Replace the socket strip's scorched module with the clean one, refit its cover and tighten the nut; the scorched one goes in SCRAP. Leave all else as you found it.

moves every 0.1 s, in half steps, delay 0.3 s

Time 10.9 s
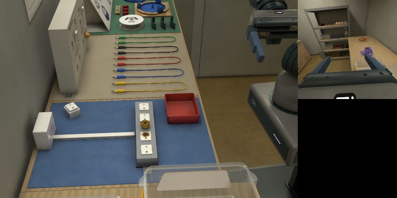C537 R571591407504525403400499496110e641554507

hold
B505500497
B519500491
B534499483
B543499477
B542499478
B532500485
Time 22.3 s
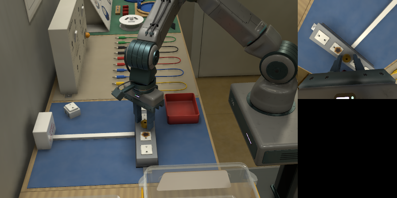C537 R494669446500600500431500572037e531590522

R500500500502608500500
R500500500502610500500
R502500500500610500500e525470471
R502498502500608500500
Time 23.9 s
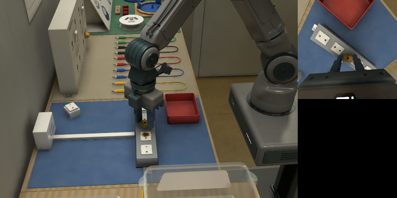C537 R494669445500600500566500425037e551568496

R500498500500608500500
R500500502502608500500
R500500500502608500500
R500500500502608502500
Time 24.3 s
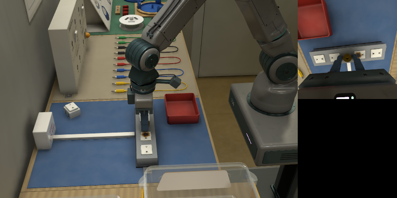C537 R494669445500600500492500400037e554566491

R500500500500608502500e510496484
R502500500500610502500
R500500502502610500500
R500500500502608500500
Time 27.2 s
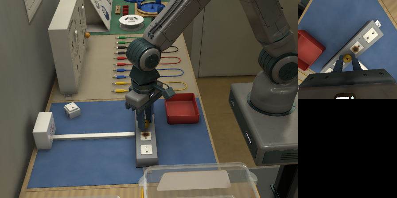C537 R494669445499600500456500410026e555565488

R498500500498392500500
R498500500498392500500e483510532
R498500500498390500500
R498500500498390498500
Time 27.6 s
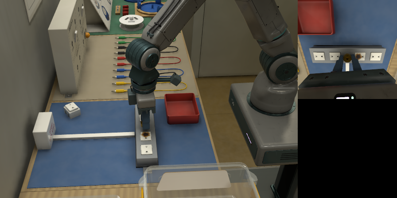C537 R494669445500600500534500406026e553566493

R498500500498392498500
R500500500498392498500
R500500500498392498500
R500500500498392498500e473522539
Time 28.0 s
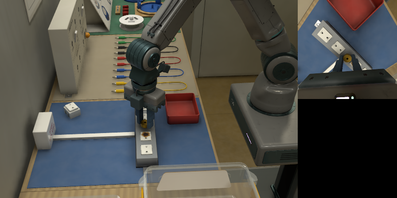C537 R494669446500600501587501450026e550568498

R500500500498392498500
R500500500498390498500
R500500500498390498500
R500500500500392498500
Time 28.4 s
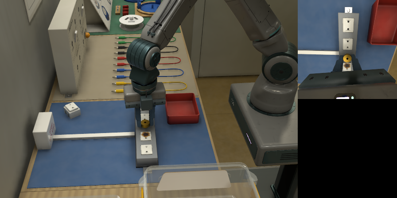C537 R494669446499600501596501526026e546571504

R500500500500392498500
R500498500500392498500e471538535
R500498500500392498500
R500496500498392500500
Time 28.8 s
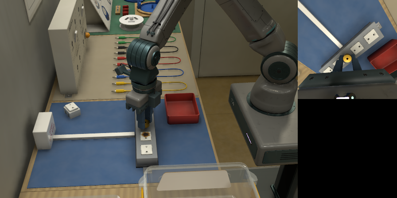C537 R494669446499600500548500588026e541576512

R500496500498392500500
R500494500498392500500
R502494500498398498500e475542527
R500494500498434498500
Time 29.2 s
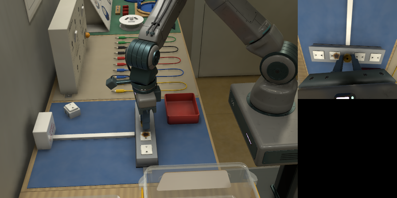C537 R494669445500600501471499596026e535584518

hold
hold
hold
R500494500500500500511
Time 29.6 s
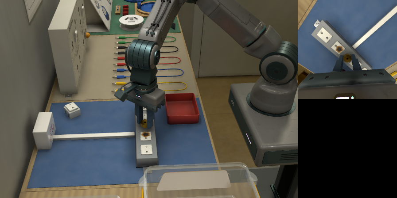C537 R494669445500600501418500557026e531592523

hold
hold
hold
R502502500498524500500
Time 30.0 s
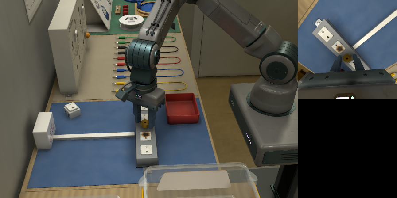C537 R494668445499600501417499555037e531592523

R502502500500566500500
R502500502500598500500
R500498500500608500500
R500500500500608500500e523466472
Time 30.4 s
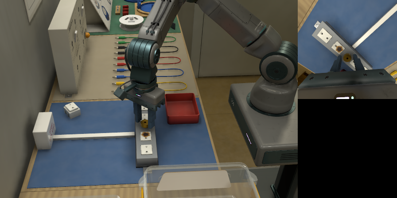C537 R494668445500600500424500565037e531591523

R500500498502608500500
R500500500502608500500
R500498500500608500500
R500500500500608500500
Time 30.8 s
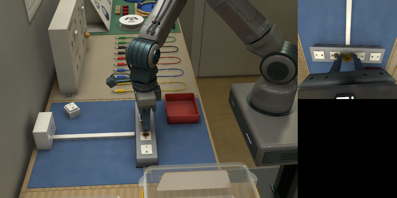C537 R494668445500600500492500600037e536583518

R500500500502608500500e521474468
R500500500502606500500
R500500502500606500500
R500500500500608500500
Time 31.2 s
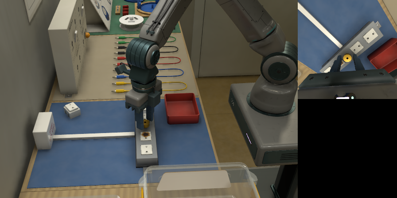C537 R494668445500600500573500568037e543574509

R500500500502608500500
R500500500502608500500
R500500500502608500500
R500500500502608500500e515490474
